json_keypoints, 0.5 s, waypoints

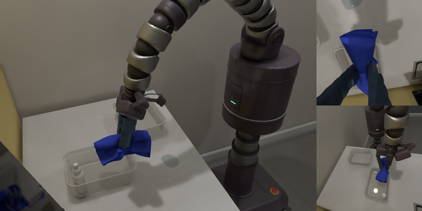R 686 188 169, 25 0 -97, 4 100 1, 22. Camera 836 926 835, -29 -77 -57, -93 36 -2
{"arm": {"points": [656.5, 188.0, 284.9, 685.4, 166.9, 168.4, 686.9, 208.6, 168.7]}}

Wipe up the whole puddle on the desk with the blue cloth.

{"arm": {"points": [538.9, 219.2, 282.3, 561.5, 208.2, 164.5, 562.2, 228.2, 164.5]}}
